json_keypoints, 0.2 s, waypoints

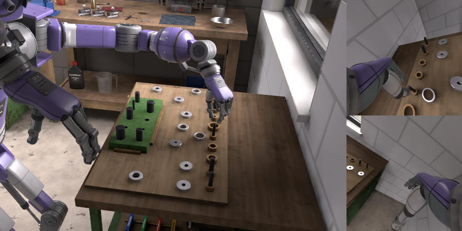R 457 -337 325, 0 0 -100, 100 0 0, 96, tips 15 -12 123, 21 106 124, 4 106 125, -13 107 122. L 683 214 99, 0 0 -100, -77 64 0, 11, tips 15 -28 124, 15 -65 125, 6 -43 74, -10 -40 66. Base. Camera 742 -783 690, -17 84 -51, 97 22 4
{"right": {"points": [457.1, -337.4, 445.3, 399.1, -337.3, 325.3, 515.1, -337.4, 325.4], "thumb": [14.9, -12.0, 123.1], "index": [21.1, 105.6, 124.2], "middle": [3.9, 106.3, 125.3], "ring": [-12.6, 106.7, 121.6]}, "left": {"points": [683.2, 213.6, 218.8, 671.0, 223.5, 98.9, 694.9, 203.7, 98.8], "thumb": [15.1, -28.1, 124.4], "index": [14.9, -64.9, 125.4], "middle": [6.4, -43.4, 74.1], "ring": [-10.1, -40.1, 65.8]}, "base": [0.0, 0.0, 0.000]}

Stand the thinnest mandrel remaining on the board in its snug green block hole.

{"left": {"points": [683.2, 215.1, 206.8, 672.1, 224.1, 86.9, 694.0, 205.9, 86.8], "thumb": [15.1, -31.2, 124.4], "index": [14.9, -61.9, 125.4], "middle": [6.3, -43.7, 73.8], "ring": [-10.2, -40.1, 65.7]}}
